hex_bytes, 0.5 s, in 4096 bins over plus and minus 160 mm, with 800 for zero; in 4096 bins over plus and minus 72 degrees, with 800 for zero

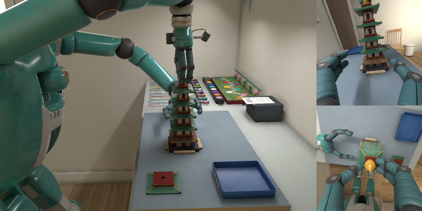R 67 208 782, 1 100 0, 19 0 -98, 29, tips 0 -24 145, 12 23 147, -12 23 147. L 78 366 879, 4 3 -100, -98 20 -3, 100, tips 0 59 146, 12 -58 147, -12 -58 147. Base. Camera 464, -1 36 93, 100 3 0

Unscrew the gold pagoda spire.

800800800800800800E0080086780180078A8018007AC80180080080080080080033D800800800800800800800800800800800800
